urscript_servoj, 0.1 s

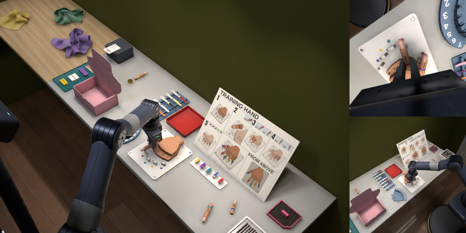R joints -35 55 58 0 67 38, 538 335 60, 1 0 -100, 5 100 0, 15. Torso joints 503. Base. Camera -1 -708 1444, 37 59 -72, 84 -54 -1
servoj([-0.6110, 0.9612, 1.0041, -0.0025, 1.1658, 0.6596])
rq_move(221)
set_torso([0.503])
set_base([0.000, 0.000, 0.0000])

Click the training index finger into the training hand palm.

servoj([-0.6108, 0.9717, 1.0071, -0.0025, 1.1522, 0.6594])
rq_move(254)
